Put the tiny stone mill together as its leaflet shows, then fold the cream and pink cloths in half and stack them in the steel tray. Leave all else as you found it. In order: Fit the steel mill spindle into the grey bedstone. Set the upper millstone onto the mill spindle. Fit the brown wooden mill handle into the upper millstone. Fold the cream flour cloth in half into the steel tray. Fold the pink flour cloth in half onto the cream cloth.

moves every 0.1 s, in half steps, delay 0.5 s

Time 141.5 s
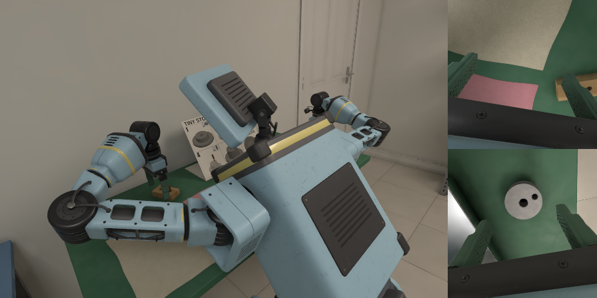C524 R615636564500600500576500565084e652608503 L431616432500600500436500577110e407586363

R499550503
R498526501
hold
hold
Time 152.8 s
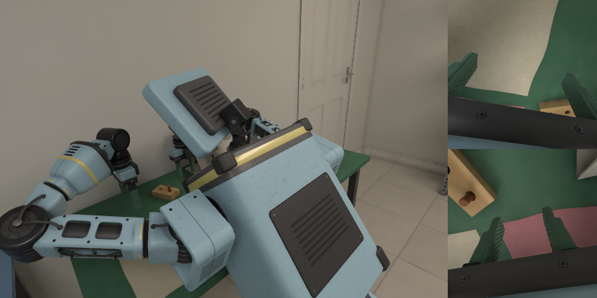C524 R446629484500600500576500565050e517585512 L410616420500600500436500577110e386587352

B502509500
B501508500
B501508500
B502507500
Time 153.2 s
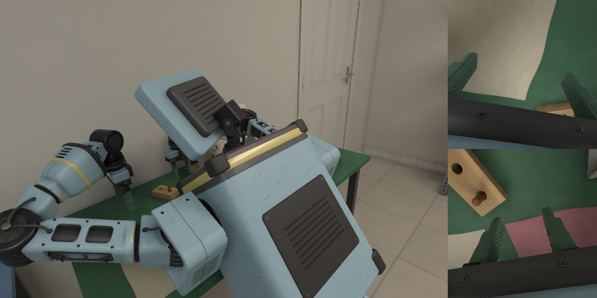C524 R442629482500600500576500565050e513585510 L406616418500600500436500577110e382587350

B502506500
B501505500
B501505500
B501504500
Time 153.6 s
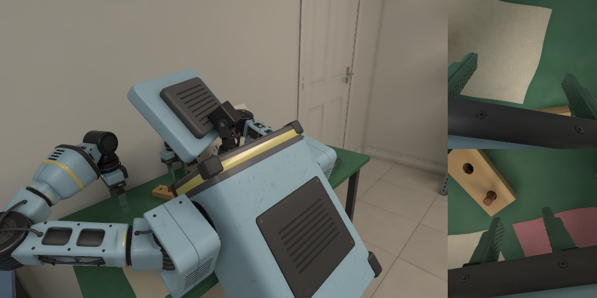C524 R439629480500600500576500565050e510585508 L402616416500600500436500577110e379587348

B500503500
B500502500
hold
hold
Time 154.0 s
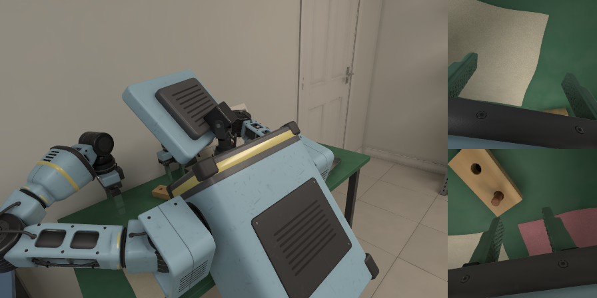C524 R436629479500600500576500565050e507585507 L400616415500600500436500577110e376587346

hold
hold
hold
hold
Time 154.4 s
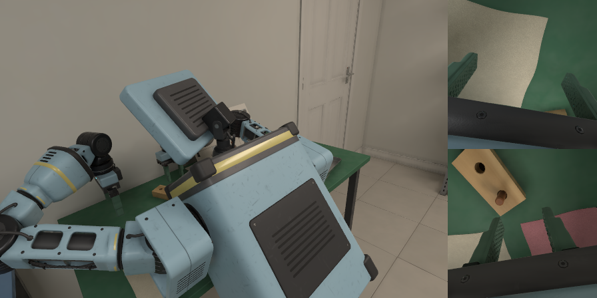C524 R436629478500600500576500565050e506585506 L399616414500600500436500577110e375587346

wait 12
R470508497500500500482
R443518493
R453538492
R478550497
R494548500
R500538500
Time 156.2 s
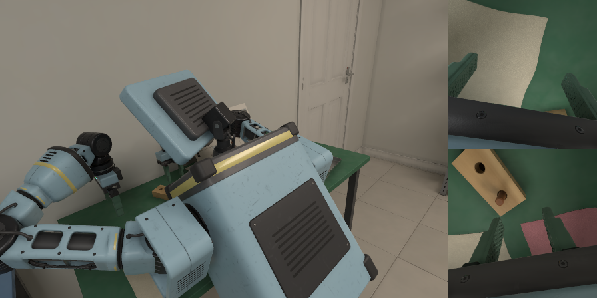C524 R435629478500600500576500565050e506585506 L399616414500600500436500577110e375587346

R500522500
hold
R500500500
R500500500500498500468
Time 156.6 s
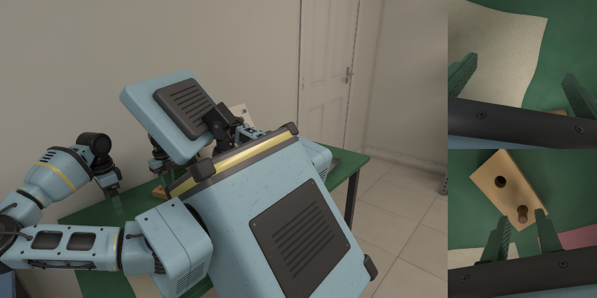C524 R427638477500600500576500565032e499589502 L399616414500600500436500577110e375587346

hold
R500500500500500500500
hold
hold
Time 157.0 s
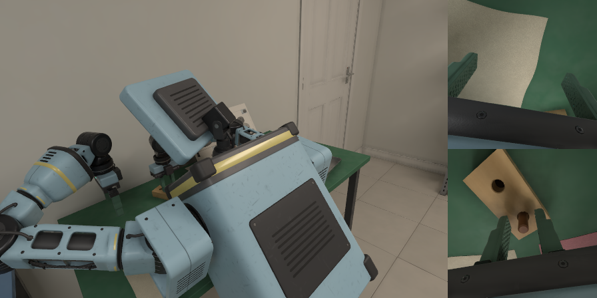C524 R426642477500600500576500565032e499592502 L399616414500600500436500577110e375587346

hold
R500474500e501478496
R503448501
R517426507
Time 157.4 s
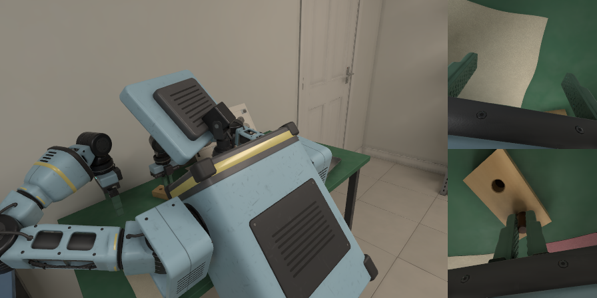C524 R426642477500600500576500565011e499592502 L399616414500600500436500577110e375587346

R537424517
R563444530
R585474539e574486545
R595492545e588496549
R597498546e593506547
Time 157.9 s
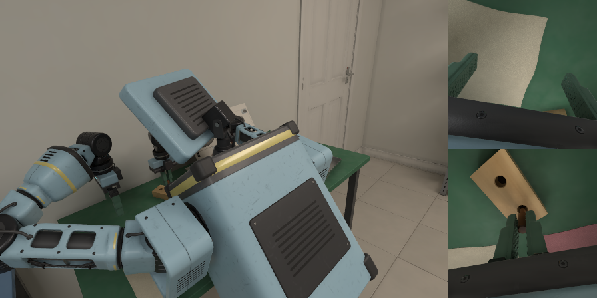C524 R427634477500600500576500565011e499588502 L399616414500600500436500577110e375586345

R594500549e591510540
R593502552e593510533
R590502557e595508526
R587498560
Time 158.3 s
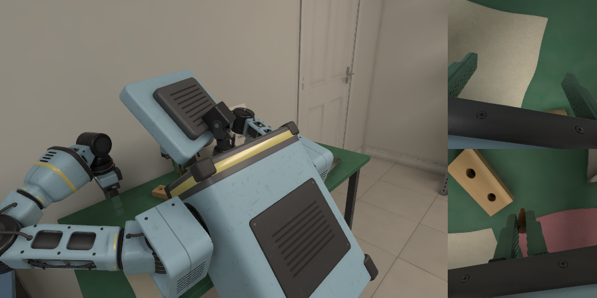C524 R442624484499600500576500565011e511583508 L399616414500600500436500577110e375587346

R584500563
R581502566
R579500569
R578500571
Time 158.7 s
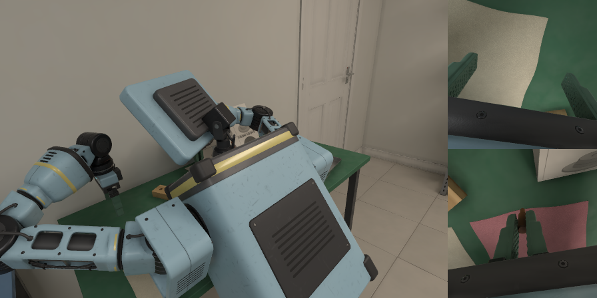C524 R463624495499600500576501565011e532585517 L399616414500600500436500577110e375587346

R578500569e577510491
R578500569e574510488
R578498571e569512486
R578498571
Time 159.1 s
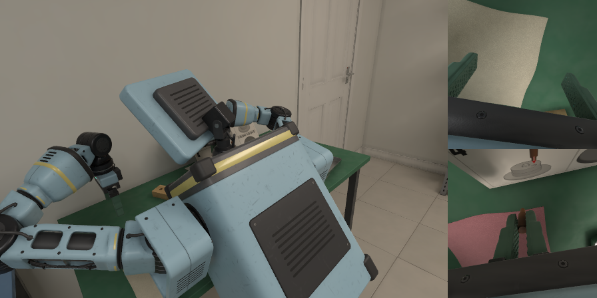C524 R482624509499600500576501565011e553588521 L399616414500600500436500577110e375587346

R578500569
R578500569
R580500570
R578500571
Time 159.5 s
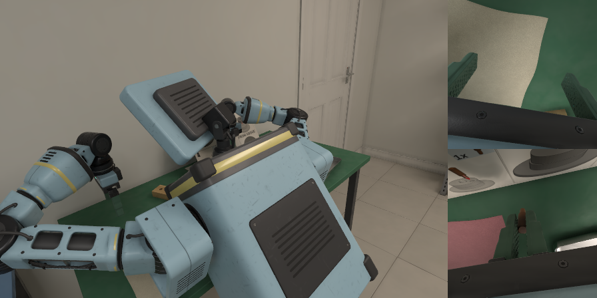C524 R499624524499600500576501565011e570592519 L399616414500600500436500577110e375587346

R578500569
R575500568e527500485
R563500557
R547500541
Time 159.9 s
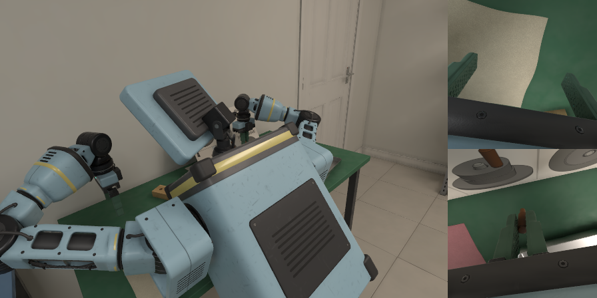C524 R517624539499600500576501565011e583595515 L399616414500600500436500577110e375587346

R524500522
hold
hold
hold
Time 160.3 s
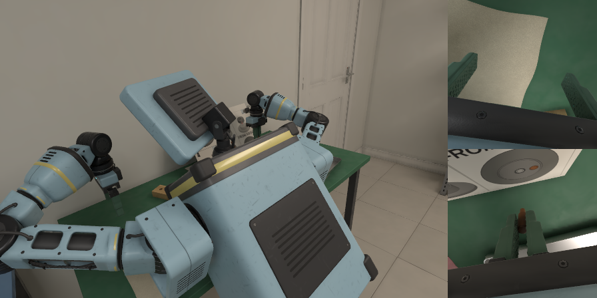C524 R534624554500600500576501565011e591597512 L399616414500600500436500577110e375587346

R500500500
B500499500
B500497500
B500495500
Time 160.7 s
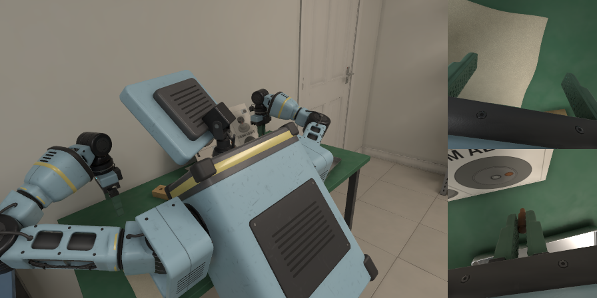C524 R539624558500600500576500565011e592597511 L399616414500600500436500577110e375587346

B501493500
B501492500
B501491500
B501490500
hold
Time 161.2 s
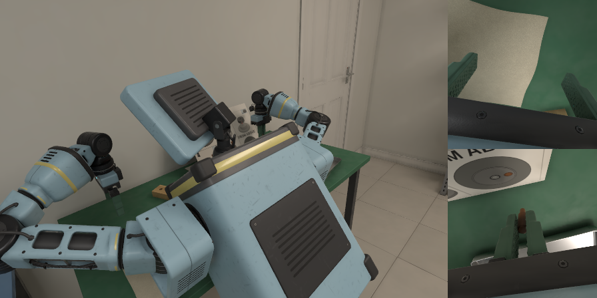C524 R539624558500600500576500565011e593597511 L400616415500600500436500577110e375587346

hold
hold
hold
hold
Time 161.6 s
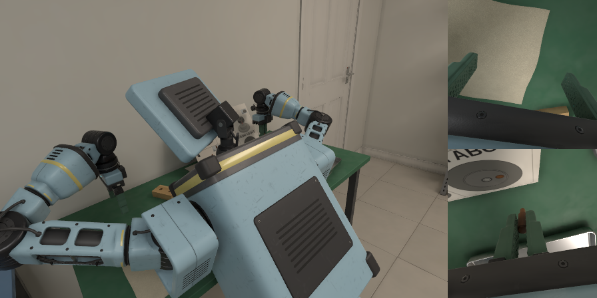C524 R541624560500600500576500565011e595597513 L402616417500600500436500577110e377587348

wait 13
B500501500
B500503500
B500500500
hold
hold
B500497500
B499492500
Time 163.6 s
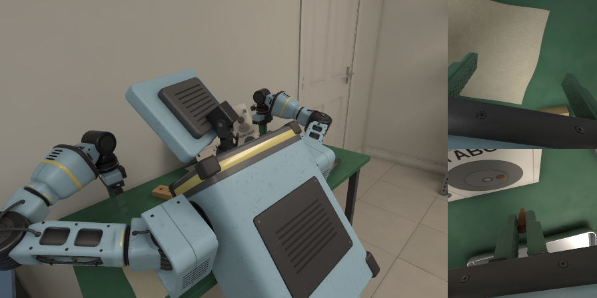C524 R541624560500600500576500565011e595597513 L401616416500600500436500577110e377587348

B497486500
B495479500
B494474500
B494471500
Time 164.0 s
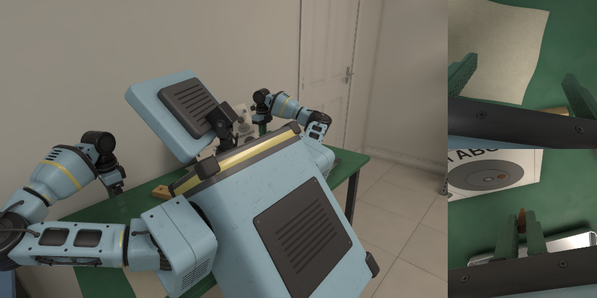C524 R541624560500600500576500565011e595597513 L401616416500600500436500577110e377587348

B494468500
B493468500
B493469500
B494472500
